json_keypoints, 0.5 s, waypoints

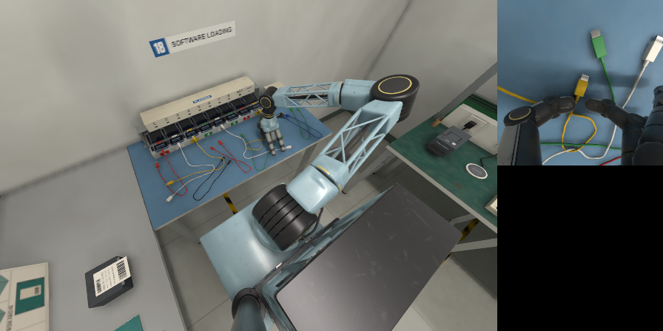R 509 -328 811, -7 1 -100, -99 12 7, 14, tips 0 -20 158, 30 124 157, 0 18 160, -30 124 158. Base. Camera -3 163 1631, 44 -31 -85, -57 -82 0
{"arm": {"points": [517.7, -329.1, 930.4, 525.9, -329.9, 809.4, 491.9, -325.7, 812.0], "thumb": [0.0, -19.7, 157.7], "index": [30.3, 124.4, 156.9], "middle": [0.0, 18.0, 160.1], "ring": [-30.3, 123.6, 158.1]}, "base": [0.0, 0.0, 0.000]}

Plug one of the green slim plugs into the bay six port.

{"arm": {"points": [548.1, -313.5, 990.0, 552.8, -315.2, 868.9, 521.7, -299.0, 872.5], "thumb": [0.0, -20.8, 157.8], "index": [30.3, 124.8, 156.6], "middle": [0.0, 17.9, 160.1], "ring": [-30.3, 125.2, 157.1]}}
